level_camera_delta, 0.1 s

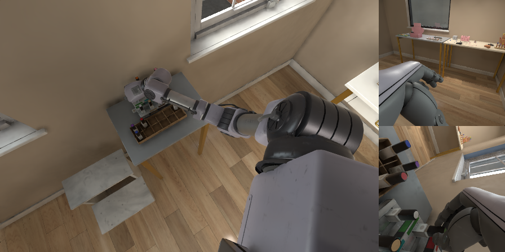R -262 733 469, -35 80 49, -84 -3 -54, 9, tips 15 34 124, 21 58 125, 5 58 125, -12 43 55, -28 40 51. L -477 621 -320, -62 77 13, 32 9 94, 96, tips 15 12 123, 26 -105 124, 5 -106 125, -16 -106 122, -40 -102 103. Base. Camera 1655, 0 92 39, 100 0 0

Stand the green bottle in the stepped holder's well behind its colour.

R500502500500500500491t500501500i500500500m500500500r500500500l500499500 L500500500 B500500500
